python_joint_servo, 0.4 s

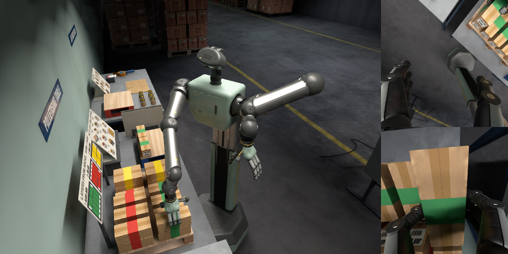R joints 82 -22 -129 33 -62 24 99, 587 95 238, -1 0 -100, 57 82 -1, 66, tips 0 -43 145, 23 41 147, 0 41 147, -23 41 147. L joints 4 128 9 141 -65 32 -120, 332 356 550, 0 0 -100, 0 -100 0, 126, tips 0 76 145, 23 -74 147, 0 -74 147, -23 -74 147. Torso joints 863. Base. Camera 1154 714 1364, -64 -53 -55, -62 78 -3
right.servo_j([1.423, -0.387, -2.245, 0.584, -1.082, 0.422, 1.724])
right.gripper.move(0.066)
right.move_thumb(0.000, -0.043, 0.145)
right.move_index(0.023, 0.041, 0.147)
right.move_middle(0.000, 0.041, 0.147)
right.move_ring(-0.023, 0.041, 0.147)
left.servo_j([0.062, 2.229, 0.153, 2.460, -1.133, 0.553, -2.095])
left.gripper.move(0.126)
left.move_thumb(0.000, 0.076, 0.145)
left.move_index(0.023, -0.074, 0.147)
left.move_middle(0.000, -0.074, 0.147)
left.move_ring(-0.023, -0.074, 0.147)
torso.move(0.863)
base.move(0.000, 0.000, 0.000)

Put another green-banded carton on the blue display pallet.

right.servo_j([1.662, -0.135, -2.040, 1.051, -1.185, 0.316, 1.828])
right.gripper.move(0.052)
right.move_thumb(0.000, -0.018, 0.140)
right.move_index(0.023, 0.027, 0.145)
right.move_middle(0.000, 0.027, 0.145)
right.move_ring(-0.023, 0.026, 0.145)
left.servo_j([0.068, 2.230, 0.155, 2.463, -1.135, 0.557, -2.092])
